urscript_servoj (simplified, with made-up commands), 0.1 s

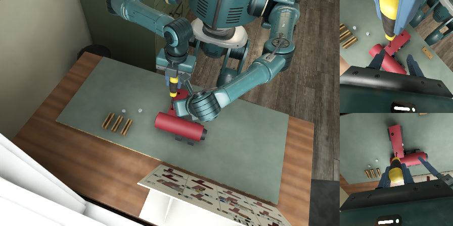R joints 101 17 -84 80 -80 101 -119, 489 -47 224, 0 0 -100, -6 100 0, 28. L joints 96 4 -100 38 -43 101 73, 518 7 170, -49 -36 -79, -60 80 0, 60. Torso joints 346. Base. Camera 973 99 839, -51 -16 -85, -36 93 3
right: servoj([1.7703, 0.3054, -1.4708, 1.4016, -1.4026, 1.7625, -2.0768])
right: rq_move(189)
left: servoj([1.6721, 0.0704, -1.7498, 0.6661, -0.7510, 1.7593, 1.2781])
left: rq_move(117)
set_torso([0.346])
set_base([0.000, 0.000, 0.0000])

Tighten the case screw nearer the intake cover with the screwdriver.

right: servoj([1.7706, 0.3063, -1.4834, 1.3989, -1.3926, 1.7533, -1.8106])
right: rq_move(212)
left: servoj([1.6711, 0.0677, -1.7499, 0.6599, -0.7509, 1.7621, 1.2759])
set_base([0.000, 0.000, 0.0006])
